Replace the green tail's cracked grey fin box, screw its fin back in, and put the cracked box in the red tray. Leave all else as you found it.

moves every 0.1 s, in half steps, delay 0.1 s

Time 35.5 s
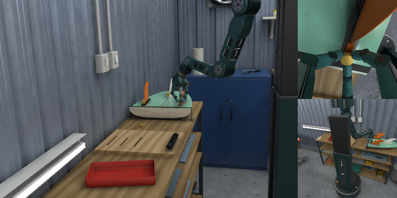C513 R541621747500600500594500467020t500482651i515509652m484509652e594566686

R500500500502392501500
R500498500502390501500t500508496i489493494m511493494
R502498501502390501500t500509496i488493493m513492493
R502500501502390501500t500510496i487492493m513492493
R502498501504390499500m513492493
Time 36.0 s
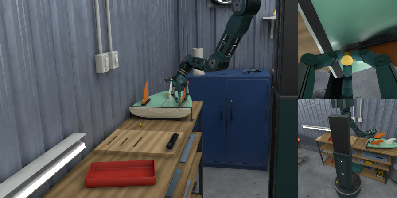C513 R541621747499600502576500565020t500482651i515508652m484509652e588557700

R502498501504390499500m513492493
R501498503503390499500
R501498503503390497500
R501498503506390495500
R501498503506390495500
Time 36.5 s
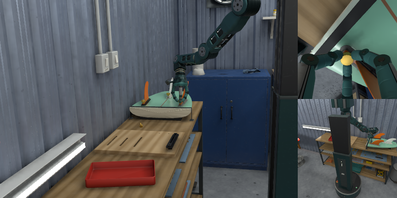C513 R541621747497600503482496598019t500482652i515509652m484509652e575542711

R501498503504392495500
R501498503503392497500
R501498503503390497500
R501498503506390495500
R499498502506390495500
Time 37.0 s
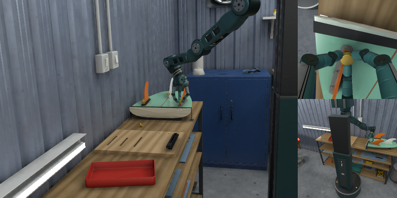C513 R541621746497600502406497534019t500482652i515509652m484509652e569543705

R499500502503390497500t500510495i487491493m512491493
R501500504503390497500i487491493m512491493
R501498504503390497500i487491493m512491493
R499498504501390496500i487491493m512491493
R499500504499392496500i487491493m513491493
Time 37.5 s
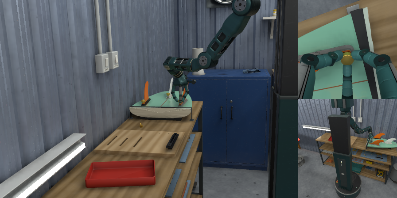C513 R541621746499600501424499435019t500482651i515509652m484509652e577558690

R499500502501392498500i487491493m513491493
R499498502500390500500i487491493m513491493
R499498502500390500500i487491493m513491493
R499500502500394500500t500507497i490493495m510493495
R499498502501412503500t500502499i497498498m503498498
